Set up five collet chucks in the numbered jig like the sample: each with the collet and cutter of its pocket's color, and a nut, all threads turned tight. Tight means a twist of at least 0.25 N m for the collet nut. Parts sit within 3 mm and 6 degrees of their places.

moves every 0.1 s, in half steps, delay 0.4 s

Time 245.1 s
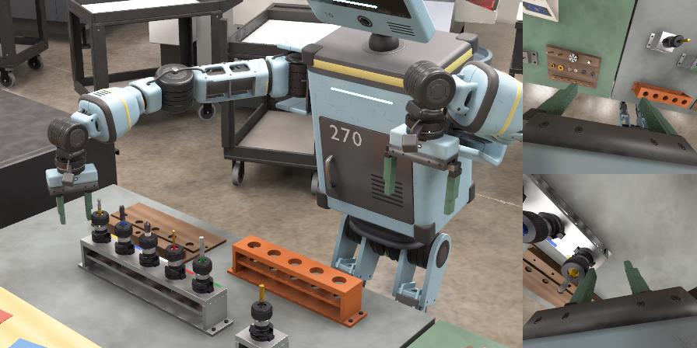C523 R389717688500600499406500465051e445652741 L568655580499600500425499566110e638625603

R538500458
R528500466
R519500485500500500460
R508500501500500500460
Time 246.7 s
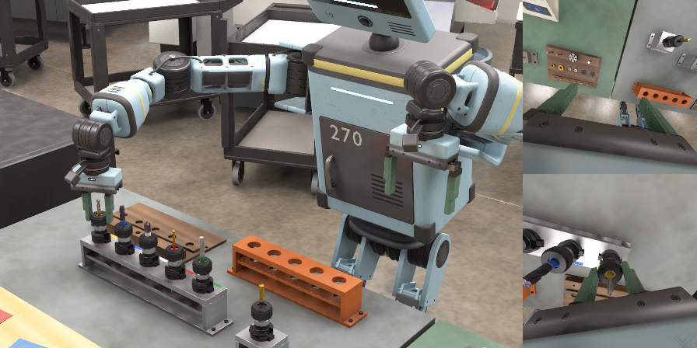C523 R402717688500600499406500533041e443648752 L568655581499600500425500566110e638625603

R502500498500526500500
hold
hold
R500500498500546500500
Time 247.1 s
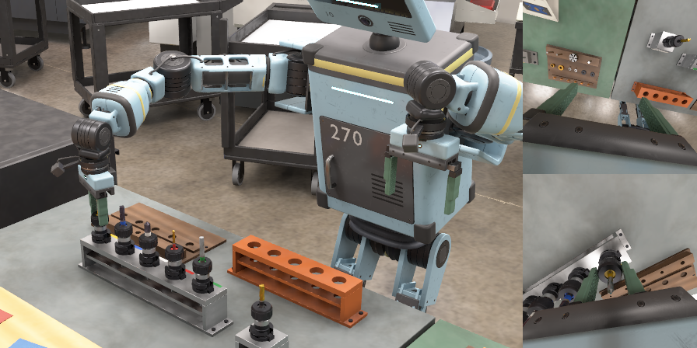C523 R403718688501600500457501590042e443647751 L568655581500600500425500566110e638625604

R500500498500582500513
R502500498500564500500
hold
hold
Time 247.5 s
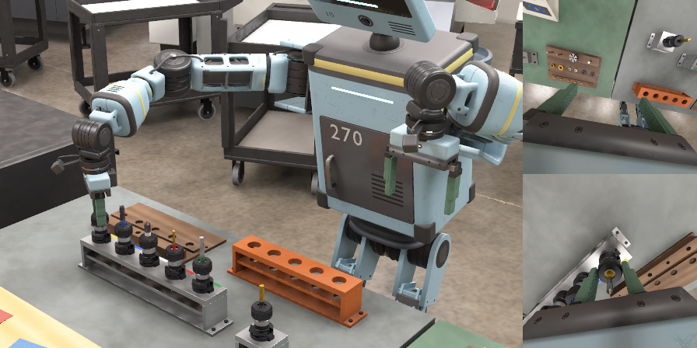C523 R403718688501600500467501595042e443647751 L568655581500600500425500566110e638625604

R498498500
R500484500
R504468501500496500526
R517460507500486500500e499472520
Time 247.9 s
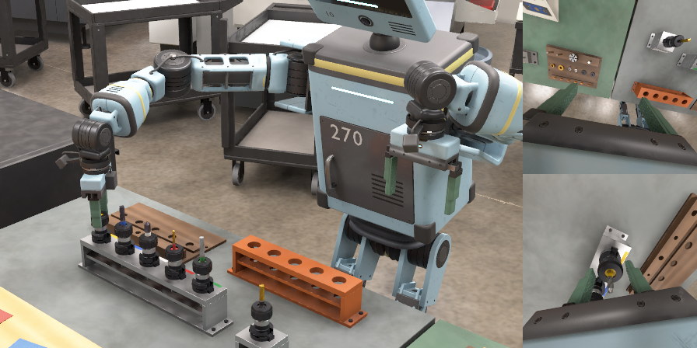C523 R403718688501600499507501600055e443647751 L568655580499600500425499566110e638625604

R532460514500476500500
R540464517500470500500
R544468518500466500500
R546472518500464500500
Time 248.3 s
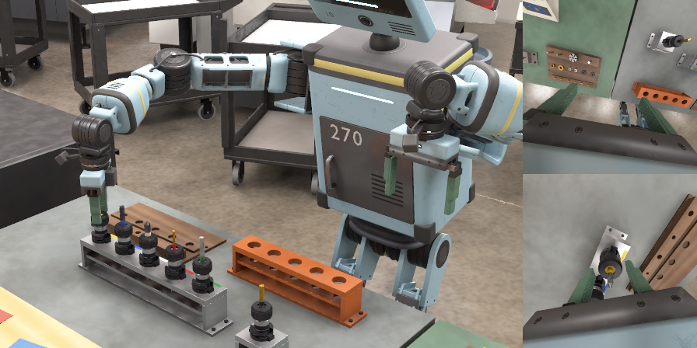C523 R403714688501600499506501600055e443645752 L568655580499600500425500566110e638625604

R546472516500464500500
R546472516502466498500
R546472518502466498500
R546472518500466498500
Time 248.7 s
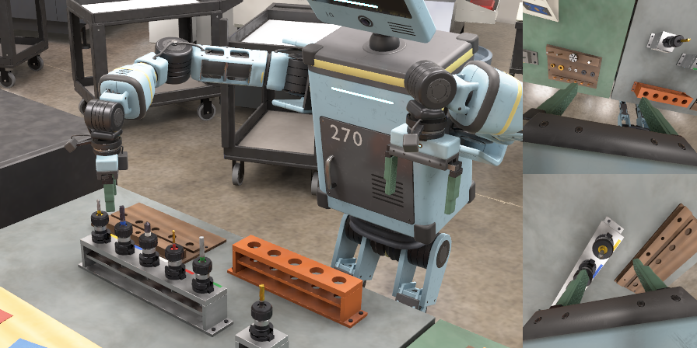C523 R411706691500600499485501599081e443640760 L568654581499600500425499566110e638625603

R544472518500466500500e505486529
R544474518500464500500e505486527
R546474516500464498500
R542480515500468498500
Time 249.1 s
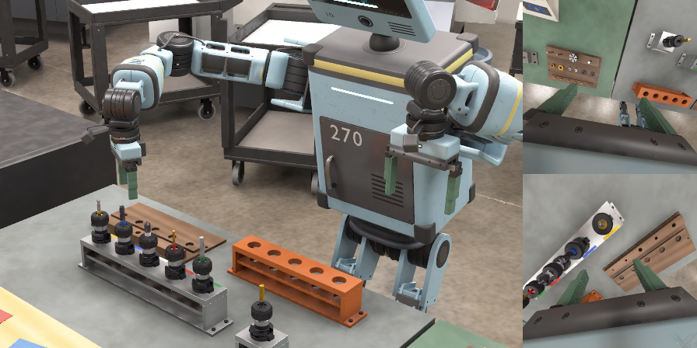C523 R421700695500600500460500592081e443638768 L568655580499600500425499566110e638625603

R536484514500472498500
R527496511500480498500
R519506507500486500500
hold
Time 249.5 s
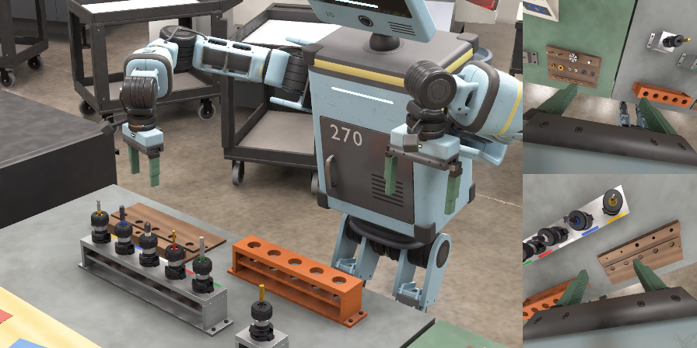C523 R431695699500600500437500578081e444636774 L568655580499600500425499566110e638625603

hold
hold
hold
hold
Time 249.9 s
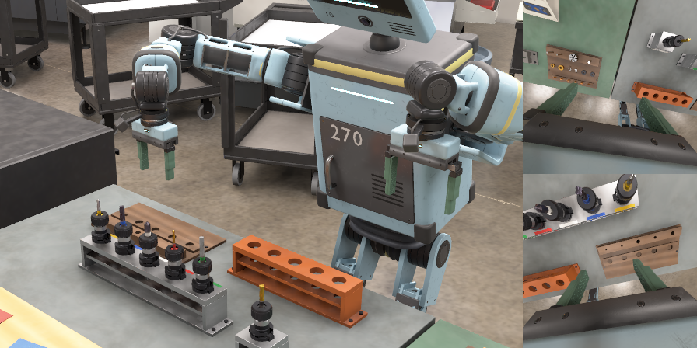C523 R437693701500600500425500566081e445636778 L568655581499600500425499566110e638625604

hold
hold
hold
hold
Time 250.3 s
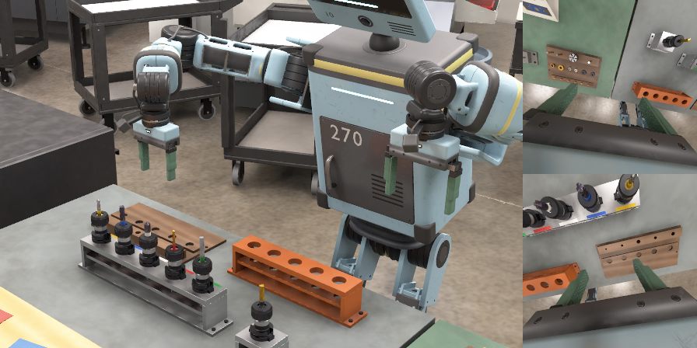C523 R437693701500600500425500566081e445636778 L568655580499600500425500566110e638625603

hold
hold
hold
hold
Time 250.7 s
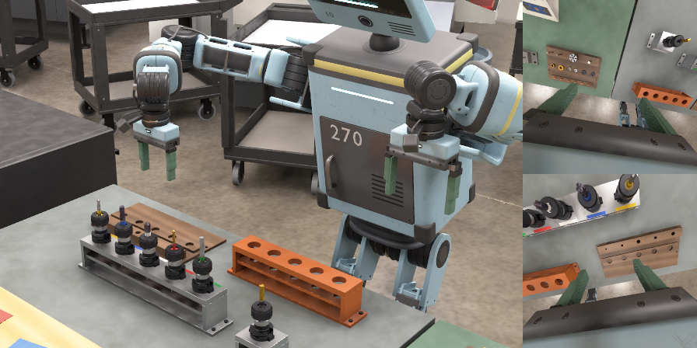C523 R437693701500600500425500566081e445636778 L568655580499600500425500566110e638625603

done
